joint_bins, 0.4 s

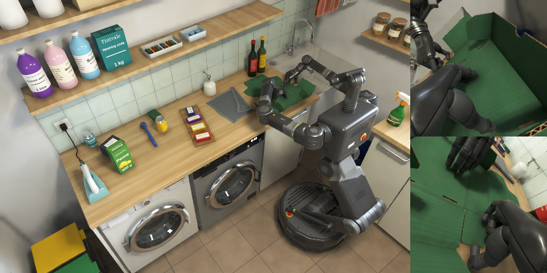R joints 75 30 -47 39 94 -81 -76, 643 -267 0, 9 8 -99, 27 96 10, 31, tips 15 15 107, 16 78 108, 6 44 74, -10 40 66, -21 40 59. L joints 86 9 -82 60 107 -64 -48, 548 -71 16, 1 -3 -100, 2 100 -3, 96, tips 16 9 123, 21 -106 124, 4 -106 126, -13 -107 121, -28 -104 102. Torso joints 264. Base. Camera -590 1220 1401, 61 -35 -72, -56 -82 -8

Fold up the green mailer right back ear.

131 129 128 134 127 125 135 79 128 128 128 128 128 128 128 128 128 128 128 128 128 128 128 128 129 128 129 128 128 128 255 128 128 128 128 128 128 128 128 128 128 128 128 128 128 128 128 128 128 128
